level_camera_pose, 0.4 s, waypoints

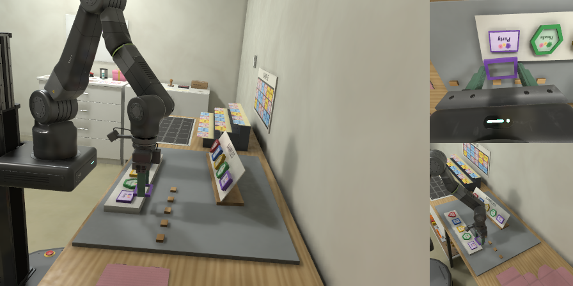R -164 411 863, 1 100 0, -6 0 100, 66. Base. Camera 487, 3 29 96, 99 -10 0
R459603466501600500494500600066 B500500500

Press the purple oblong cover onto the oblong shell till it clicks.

R447605468500600500500500600055 B500499500
